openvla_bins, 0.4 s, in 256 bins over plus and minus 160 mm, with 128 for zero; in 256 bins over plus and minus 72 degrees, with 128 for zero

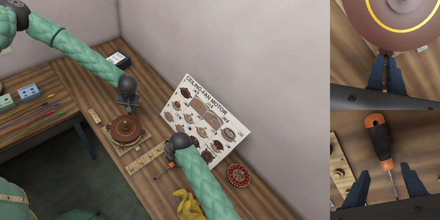R 38 247 954, -11 56 82, 61 69 -39, 52. L -192 1 1069, -10 55 83, -99 -15 -2, 8. Base. Camera 1801, 10 -56 -82

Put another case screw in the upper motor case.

128 128 128 128 128 128 120 126 135 137 134 130 127 0 128 128 128
